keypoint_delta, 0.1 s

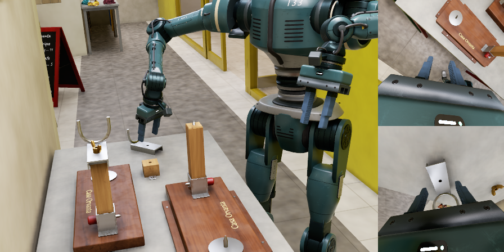R -185 592 1561, -22 96 16, -58 0 -82, 68. L 263 370 1001, -27 94 -22, -63 0 77, 40. Base. Camera 1477, -2 34 94, 100 6 0

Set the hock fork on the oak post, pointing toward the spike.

R493531506499500502499500501 L500500500 B500500500
